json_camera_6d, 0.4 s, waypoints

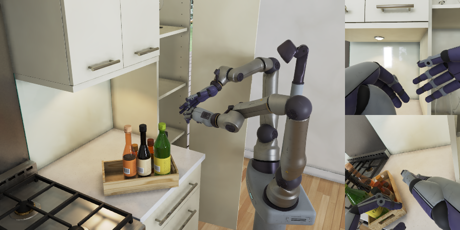R 144 -25 1626, -8 81 -58, -91 18 38, 34, tips 61 114 82, 33 159 105, 6 170 111, -22 161 106. L 108 19 1617, -27 27 92, 86 50 10, 27, tips 16 -30 137, 24 -73 138, 6 -74 138, -14 -75 134. Camera 881, 1 -92 -39
{"right": {"position": [0.144, -0.025, 1.626], "rotation": [-0.415, -0.553, -0.722, -0.906, 0.181, 0.382], "gripper": 0.034, "thumb": [0.061, 0.114, 0.082], "index": [0.033, 0.159, 0.105], "middle": [0.006, 0.170, 0.111], "ring": [-0.022, 0.161, 0.106]}, "left": {"position": [0.108, 0.019, 1.617], "rotation": [0.431, -0.823, 0.371, 0.861, 0.498, 0.105], "gripper": 0.027, "thumb": [0.016, -0.030, 0.137], "index": [0.024, -0.073, 0.138], "middle": [0.006, -0.074, 0.138], "ring": [-0.014, -0.075, 0.134]}}

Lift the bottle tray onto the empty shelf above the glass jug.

{"right": {"position": [0.119, 0.007, 1.602], "rotation": [-0.546, -0.759, -0.356, -0.811, 0.370, 0.454], "gripper": 0.034, "thumb": [0.061, 0.114, 0.081], "index": [0.033, 0.160, 0.105], "middle": [0.005, 0.170, 0.111], "ring": [-0.022, 0.161, 0.106]}, "left": {"position": [0.064, 0.087, 1.615], "rotation": [0.243, -0.821, 0.517, 0.759, 0.493, 0.426], "gripper": 0.028, "thumb": [0.016, -0.029, 0.137], "index": [0.024, -0.074, 0.138], "middle": [0.005, -0.074, 0.138], "ring": [-0.014, -0.075, 0.134]}}
